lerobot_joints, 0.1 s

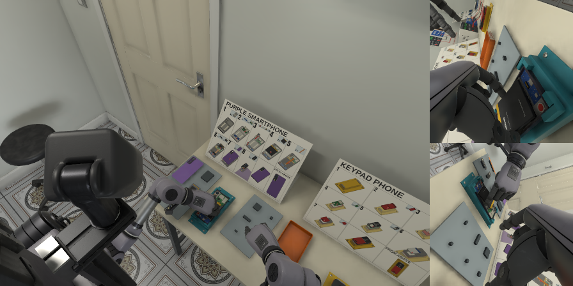R joints 15 25 116 -120 83 106, 482 -162 142, 57 3 -82, 8 99 8, 72, tips 15 -13 123, 26 105 125, 5 44 74, -11 40 66, -27 38 59. L joints 7 1 109 -142 76 89, 503 77 45, 61 2 -79, -11 99 -5, 37, tips 16 -10 125, 23 -79 126, 5 -45 63, -12 -43 56, -28 -40 50. Torso joints 379. Base. Camera 131 -240 1021, 50 41 -76, 64 -77 1
{"right_j1.pos": 15.0, "right_j2.pos": 24.6, "right_j3.pos": 116.1, "right_j4.pos": -120.0, "right_j5.pos": 82.8, "right_j6.pos": 105.9, "right_grip.pos": 75, "right_thumb_x.pos": 14.9, "right_thumb_y.pos": -12.6, "right_thumb_z.pos": 122.9, "right_index_x.pos": 25.8, "right_index_y.pos": 104.7, "right_index_z.pos": 124.7, "right_middle_x.pos": 5.0, "right_middle_y.pos": 43.7, "right_middle_z.pos": 73.9, "right_ring_x.pos": -11.3, "right_ring_y.pos": 40.1, "right_ring_z.pos": 65.6, "right_little_x.pos": -27.1, "right_little_y.pos": 37.7, "right_little_z.pos": 59.4, "left_j1.pos": 6.7, "left_j2.pos": 1.2, "left_j3.pos": 108.9, "left_j4.pos": -142.4, "left_j5.pos": 76.2, "left_j6.pos": 88.6, "left_grip.pos": 38, "left_thumb_x.pos": 15.8, "left_thumb_y.pos": -10.3, "left_thumb_z.pos": 124.6, "left_index_x.pos": 23.4, "left_index_y.pos": -79.2, "left_index_z.pos": 125.6, "left_middle_x.pos": 5.0, "left_middle_y.pos": -44.5, "left_middle_z.pos": 63.0, "left_ring_x.pos": -11.8, "left_ring_y.pos": -43.0, "left_ring_z.pos": 55.7, "left_little_x.pos": -27.8, "left_little_y.pos": -40.3, "left_little_z.pos": 50.4, "t1.pos": 379.1, "forward.pos": 0.0, "left.pos": 0.0, "turn_left.pos": 0.0}

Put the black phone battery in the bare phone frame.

{"right_j1.pos": 15.0, "right_j2.pos": 24.7, "right_j3.pos": 116.2, "right_j4.pos": -120.0, "right_j5.pos": 82.8, "right_j6.pos": 106.0, "right_grip.pos": 74, "right_thumb_x.pos": 15.6, "right_thumb_y.pos": -11.8, "right_thumb_z.pos": 122.4, "right_index_x.pos": 25.8, "right_index_y.pos": 104.4, "right_index_z.pos": 124.6, "right_middle_x.pos": 5.0, "right_middle_y.pos": 43.6, "right_middle_z.pos": 73.6, "right_ring_x.pos": -11.5, "right_ring_y.pos": 40.1, "right_ring_z.pos": 65.3, "right_little_x.pos": -27.1, "right_little_y.pos": 37.6, "right_little_z.pos": 59.5, "left_j1.pos": 6.5, "left_j2.pos": 0.9, "left_j3.pos": 109.1, "left_j4.pos": -142.7, "left_j5.pos": 76.3, "left_j6.pos": 88.5, "left_grip.pos": 22, "left_thumb_x.pos": 16.9, "left_thumb_y.pos": -28.3, "left_thumb_z.pos": 122.6, "left_index_x.pos": 22.4, "left_index_y.pos": -62.5, "left_index_z.pos": 122.7, "left_middle_x.pos": 5.0, "left_middle_y.pos": -44.6, "left_middle_z.pos": 63.0, "left_ring_x.pos": -11.7, "left_ring_y.pos": -43.1, "left_ring_z.pos": 55.8, "left_little_x.pos": -27.6, "left_little_y.pos": -40.4, "left_little_z.pos": 50.3, "t1.pos": 379.0, "forward.pos": 0.0, "left.pos": 0.0, "turn_left.pos": 0.0}
